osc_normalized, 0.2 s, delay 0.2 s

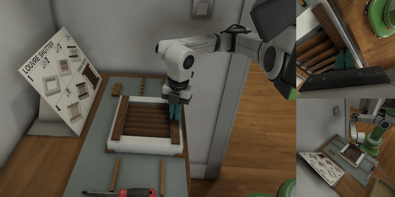R 585 -148 72, 0 0 -100, -92 39 0, 8. Base. Camera 706 558 617, -3 -83 -56, -100 2 2

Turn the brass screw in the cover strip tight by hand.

[0.000, 0.000, 0.000, 0.001, 0.000, -0.006, 0.52, 0.000, 0.000, 0.000]
